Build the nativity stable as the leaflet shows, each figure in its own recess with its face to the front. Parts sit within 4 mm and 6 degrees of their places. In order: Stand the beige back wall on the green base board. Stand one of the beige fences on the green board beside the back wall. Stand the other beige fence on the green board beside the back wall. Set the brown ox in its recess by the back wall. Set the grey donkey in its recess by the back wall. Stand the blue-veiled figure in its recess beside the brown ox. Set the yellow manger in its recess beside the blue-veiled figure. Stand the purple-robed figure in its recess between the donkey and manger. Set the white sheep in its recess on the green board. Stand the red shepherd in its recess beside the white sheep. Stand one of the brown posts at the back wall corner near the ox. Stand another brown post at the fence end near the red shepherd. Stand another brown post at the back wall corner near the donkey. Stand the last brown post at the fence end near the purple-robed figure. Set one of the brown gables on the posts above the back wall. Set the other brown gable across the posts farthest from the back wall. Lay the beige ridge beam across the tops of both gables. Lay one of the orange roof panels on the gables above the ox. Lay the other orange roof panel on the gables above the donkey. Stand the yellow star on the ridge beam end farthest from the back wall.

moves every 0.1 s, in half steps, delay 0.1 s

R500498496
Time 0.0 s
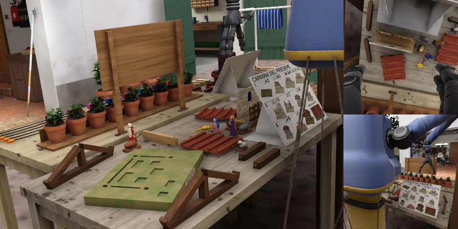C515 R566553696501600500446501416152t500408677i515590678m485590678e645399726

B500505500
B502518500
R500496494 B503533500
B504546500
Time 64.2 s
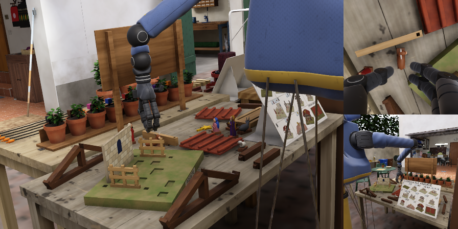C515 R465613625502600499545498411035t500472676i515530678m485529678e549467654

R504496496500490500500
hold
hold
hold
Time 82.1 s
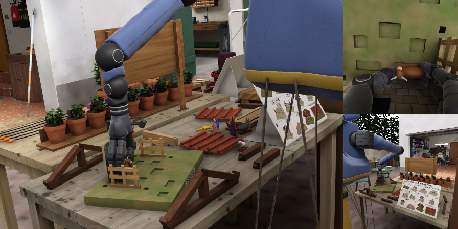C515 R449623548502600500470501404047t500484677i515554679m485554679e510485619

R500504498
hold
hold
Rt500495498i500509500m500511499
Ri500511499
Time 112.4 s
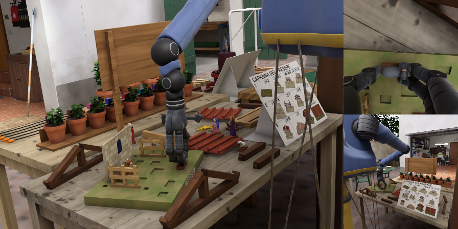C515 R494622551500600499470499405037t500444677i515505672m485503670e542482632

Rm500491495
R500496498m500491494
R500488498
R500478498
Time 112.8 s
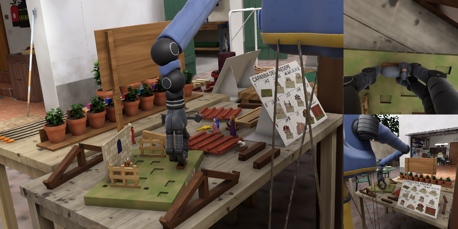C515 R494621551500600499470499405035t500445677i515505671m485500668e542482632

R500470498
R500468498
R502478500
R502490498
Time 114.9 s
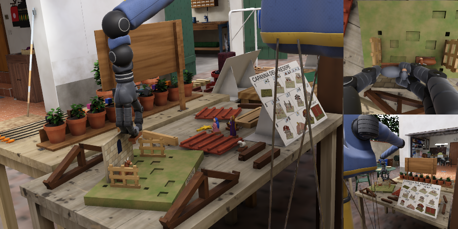C515 R455601565502600506467506406035t500445677i515505671m485499668e529466619

R504576498e518598495
R504558498e522588499
R504538500e514558495
R504520500
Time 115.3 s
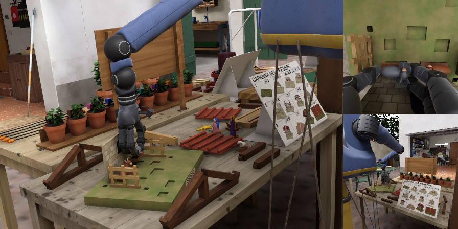C515 R455619564502600506467506406035t500445677i515505671m485499668e532486616

hold
hold
hold
hold
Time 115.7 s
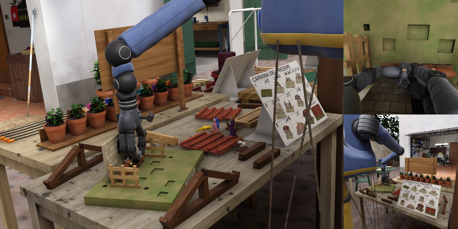C515 R455621565501600506467506406035t500445677i515505671m485499668e532487616

hold
R502498500
hold
R502496500
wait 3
R500500500498500500500
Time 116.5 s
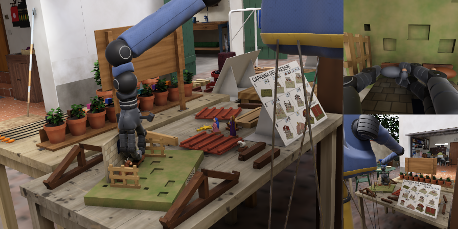C515 R455621565501600506467506406035t500445677i515505671m485499668e532487616

R498500500496498502500
R498498500494498502500
R500498500
R500500500496500500500
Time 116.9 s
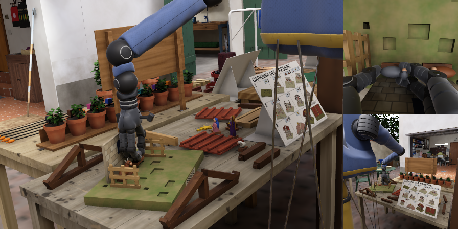C515 R455621565501600503467503405035t500445677i515505671m485499668e533487618

R500502498
R500504498
R500504498
R500506500
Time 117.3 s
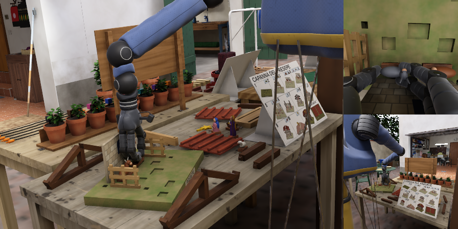C515 R454623565501600502467502405035t500445677i515505671m485499668e534489618

R502508500
R502508498
R502506498
hold
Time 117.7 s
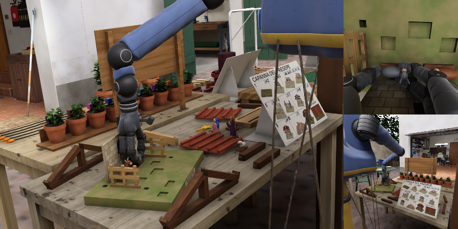C515 R454624565501600502468502405035t500444677i515505671m485499667e534490618

hold
Rt500489499i500508503m500510505
Rt500486499i500509504
Rt500486498i500510504
Rt500494500i500509503m500510504
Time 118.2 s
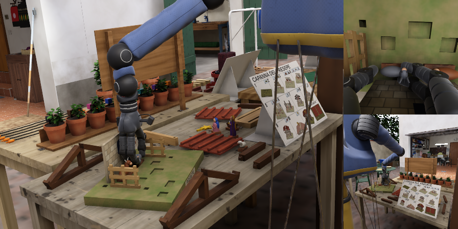C515 R454625565501600502468502405055t500432676i515512675m485507671e534490617

Rt500503501i500507501m500510504
Rt500505501i500506500m500510504
Rt500505501i500506500m500510503
Ri500506500m500508502
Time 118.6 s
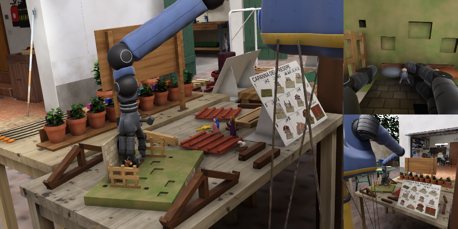C515 R455625565501600502468502405060t500434677i515518675m485516675e534490618

Ri500506501m500509502
Ri500503501m500509502
Ri500500501
Ri500499502m500500501
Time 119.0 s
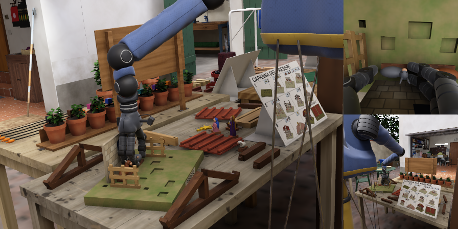C515 R455625565501600502468502405066t500436677i515524676m485527677e534490618

R502494500m500497501
R502478500m500496500
R502458498m500497500
R500436498
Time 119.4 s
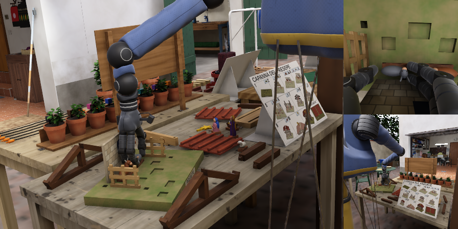C515 R455621565500600502468502405064t500436677i515523678m485524678e534488619

R500424500
R502428500t500500499e499454518
R500438498
R500464498
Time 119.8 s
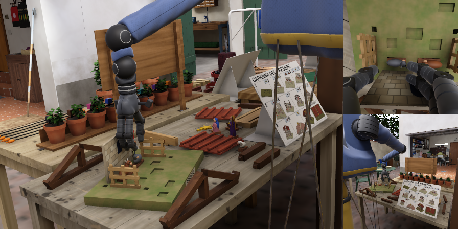C515 R455608565500600502467502405064t500437677i515523678m485523678e534481622

R500486498
hold
hold
R502498498
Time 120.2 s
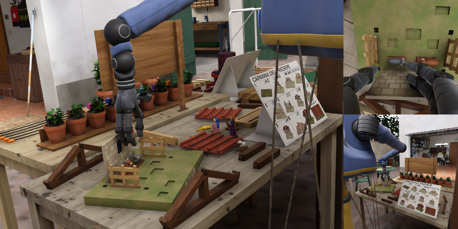C515 R454605565501600502467502405064t500436676i515523678m485523678e534478623

hold
hold
R502498498
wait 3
R502478498t500512500i500505500m500505500
R502454498t500516500
R500426498t500514500
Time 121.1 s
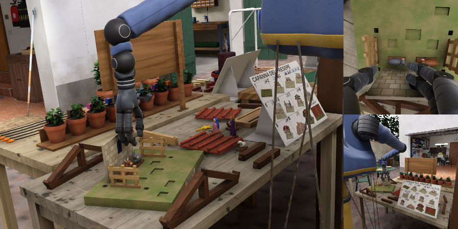C515 R455604565501600502467502405062t500439676i515524678m485524678e534477623

R502408500500500500500t500512500m500502500
R502388500t500512500e503432520
R502380502t500512500e503424518
R500378500500498500500t500512500e505426516
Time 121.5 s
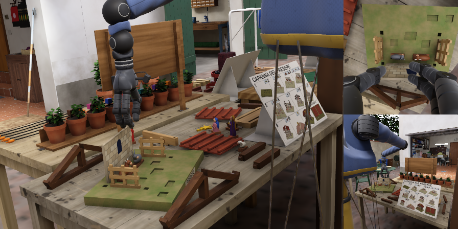C515 R455586565500600502467502405048t500457676i515527678m485528678e535466627

R502388498t500501500i500499500m500499500e503430510
R502402498t500504499i500496499m500495499
R502418500t500501500i500501500m500499500e498392494
R500434500t500507499i500497500m500497499e497382488
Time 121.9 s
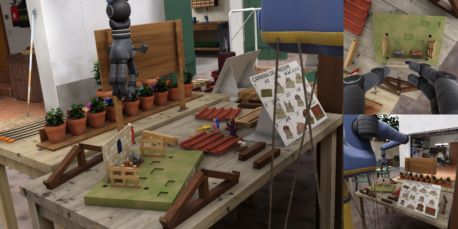C515 R455562565499600502468501405038t500465676i515526677m485527678e536451630

R500446498t500502501i500502501m500503501e499402486
R500468498t500502500i500499500m500500499e502450494
R502490498t500500501i500502501m500503501e502486500
Ri500502500
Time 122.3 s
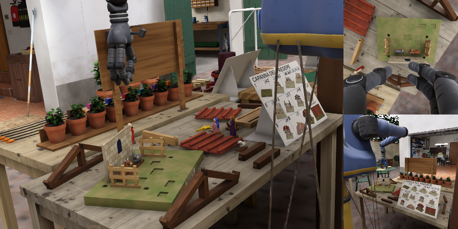C515 R455552565499600502468502405034t500470676i515526678m485526678e535431628

hold
Ri500501500m500501500
hold
R502498498500500500500 B499503502
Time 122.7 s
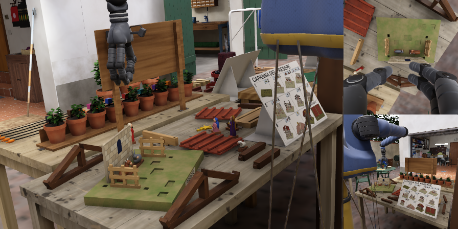C515 R455552565500600502468501405035t500470677i515528678m485528678e535431628

R500498498 B495512505
B489525508
B483538511
B479548514
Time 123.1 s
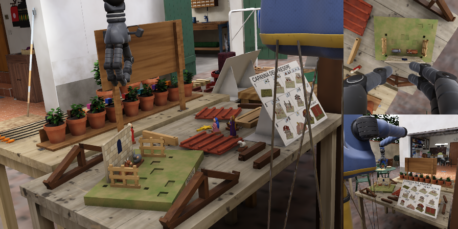C515 R450552557499600501470501405035t500470677i515528678m485528678e527431616

R497498490 B477554517
B476556518
B475556518
B477551516
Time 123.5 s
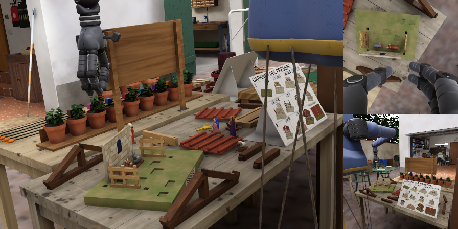C515 R436552530500600502474502403035t500470677i515528678m485528678e513431597

B481542514
B487531510
B493518506
hold
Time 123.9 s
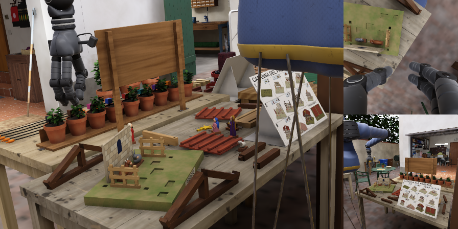C515 R425552504500600502478502403035t500470677i515528678m485528678e499431575

hold
hold
hold
hold
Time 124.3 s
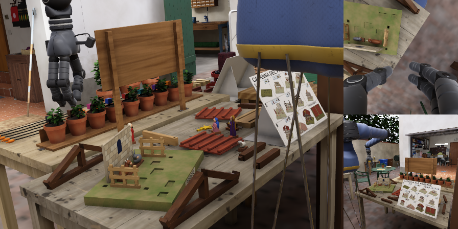C515 R425552505499600501478501402035t500470677i515528678m485528678e499431575

hold
hold
hold
hold
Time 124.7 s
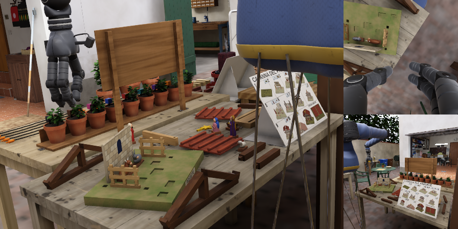C515 R425552504500600502478501402035t500470677i515528678m485528678e498431574

R515496517e511482513
R530494538500502500500e526460530
R550494565500504500500e544466557
R563496584500506500500e557482577
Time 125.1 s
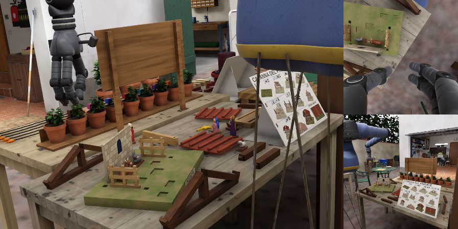C515 R428552508499600502477502403035t500470677i515528678m485528678e501427577

R574502599498508500500e572496594
R577506605498510500500e580500597
R579514607500510500500e584506595
R579520605500512498500e584512587
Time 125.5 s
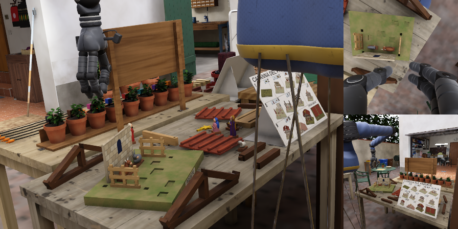C515 R444553531499600501471500404035t500470677i515528678m485528678e520424600

R577530601500512498500e585520583
R572536598500514498500e585526577
R572540598500514498500e585524569
R570538596500512500500e593536570
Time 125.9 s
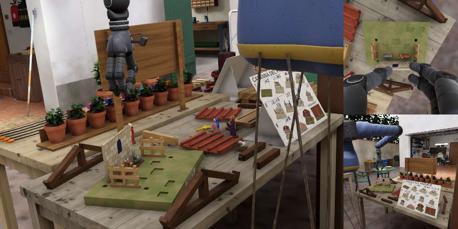C515 R458559550499600501463500407035t500470677i515528678m485528678e534427613

R572534600500512500500e601540570
R575532601500512500500
R577530603500512498500
R575528601500512498500e603518550
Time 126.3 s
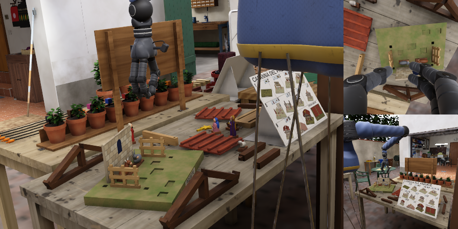C515 R476567574499600500454499411035t500470677i515528678m485528678e560435630

R575528603500512500500e605514543
R575530601502510500500e605516539
R577534601502512500500e602520534
R575536601500512500500e598520528
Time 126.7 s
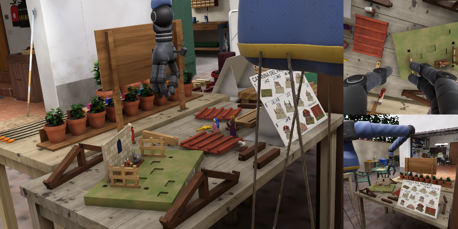C515 R490573594499600499448499414035t500470677i515528678m485528678e576437637

R572542600500514500500e592524522
R572546598500514500500e583528517
R572550598500514500500
R570550596500512500500
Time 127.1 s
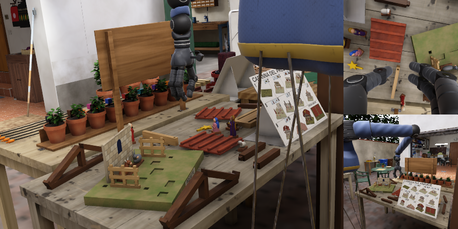C515 R507584618499600498439498421035t500470677i515528678m485528678e601443642

R572556596502510500500e569530508
R570554596502510500500e563532506
R568552592502508500500
R568552588502506500500
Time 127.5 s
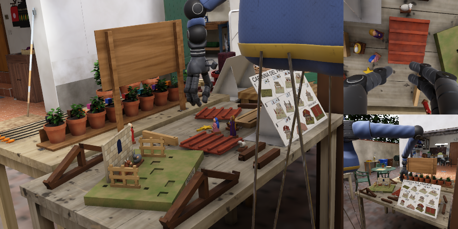C515 R521594636499600498434498425035t500470677i515528678m485528678e611448643

R559546578502506500500
R548542565e540542497
R533536544502504500500e534552496
R522534525e516546497
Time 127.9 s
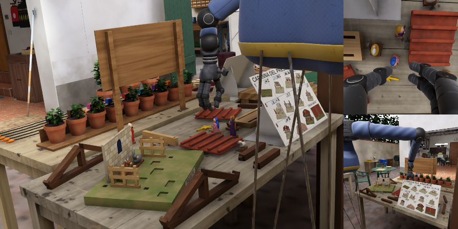C515 R534606654499600498431498428035t500470677i515528678m485528678e623458643

R511520509
R502506500
hold
R500496496
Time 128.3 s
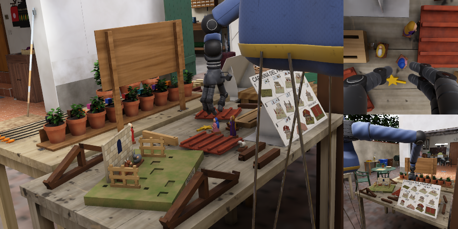C515 R536610657499600498430498429035t500470677i515528678m485528678e624460643

hold
hold
R498496498
R496496496
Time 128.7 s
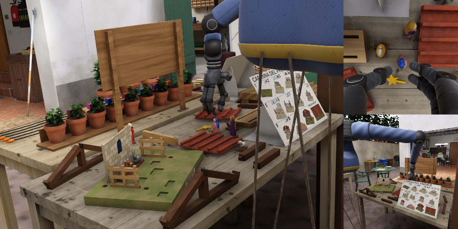C515 R536610657499600498430498429035t500470677i515528678m485528678e624460643

hold
hold
hold
R500516496
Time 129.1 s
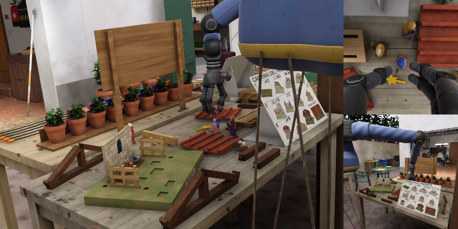C515 R535610657499600498430498429035t500470677i515528678m485528678e623460643

R500534494
R500546494
R498546498
R500546496
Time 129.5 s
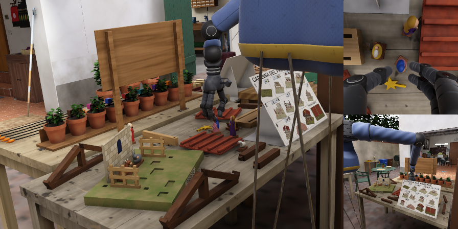C515 R535618656500600498430498429035t500470677i515528678m485528678e621464643

R500542496e480526497
R502536496
R498524498
R500510498
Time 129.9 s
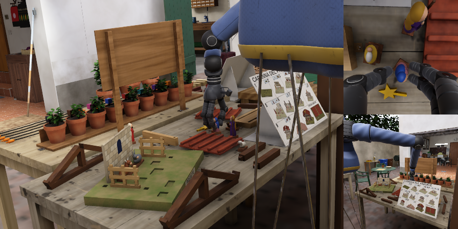C515 R535627656500600498430498429035t500470677i515528678m485528678e618470642

R500502496
hold
hold
Rt500505500i500496500m500496500
Rt500506500i500495500m500495500
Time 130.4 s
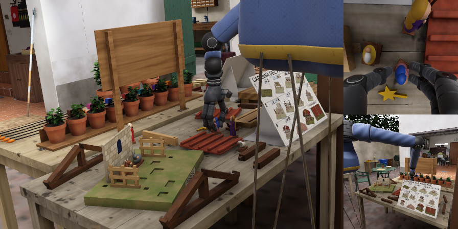C515 R535628656499600498430498429035t500470677i515528678m485528678e617471642

Rt500506500i500495500m500495500
Rt500506500i500495500m500495500
Rt500506500i500495500m500495500
Rt500506500i500495500m500495500
